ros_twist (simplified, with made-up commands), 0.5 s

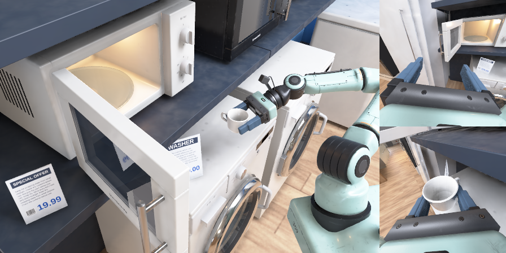R 211 -393 1028, 90 29 -33, 31 -95 0, 63. L 186 226 1295, 89 -43 -13, -45 -85 -27, 94. Camera 480 364 1692, -12 -75 -65, -99 15 1

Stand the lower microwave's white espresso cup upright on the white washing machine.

right_twist: {linear: {x: 0.039, y: -0.055, z: -0.191}, angular: {x: -0.01, y: 0.00, z: -0.09}}
right_gripper: {position: 0.053}
left_twist: {linear: {x: 0.000, y: 0.000, z: 0.000}, angular: {x: 0.00, y: 0.00, z: 0.00}}
left_gripper: {position: 0.094}
